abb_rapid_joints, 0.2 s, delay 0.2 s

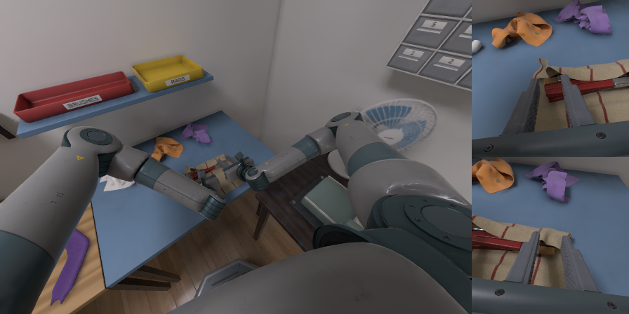R joints 68 46 -115 126 -16 -71 106, 606 -168 51, 86 20 -46, 22 -98 -3, 34. L joints 83 -3 -131 115 23 -106 144, 573 -14 54, 88 12 -47, 14 -99 3, 34. Torso joints 708. Base. Head -23 49. Camera 128 -32 650, 60 -25 -76, -38 -92 0
T_ROB_R: MoveAbsJ [68.1,45.8,-115.1,126.2,-16.3,-70.6,105.9], vmax, fine, tool0;
T_ROB_R: g_MoveTo 33.9;
T_ROB_L: MoveAbsJ [83.3,-3.2,-131.3,114.6,23.3,-106.4,144.2], vmax, fine, tool0;
T_ROB_L: g_MoveTo 33.9;
Set_torso [708.4];
Set_base [0.0,0.0,0.0];
Set_head [-22.6,49.2];

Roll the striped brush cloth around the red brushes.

T_ROB_R: MoveAbsJ [69.7,48.1,-117.4,134.2,-10.3,-75.1,102.8], vmax, fine, tool0;
T_ROB_R: g_MoveTo 36.9;
T_ROB_L: MoveAbsJ [82.0,-3.9,-127.1,119.4,29.7,-109.2,145.5], vmax, fine, tool0;
T_ROB_L: g_MoveTo 36.9;
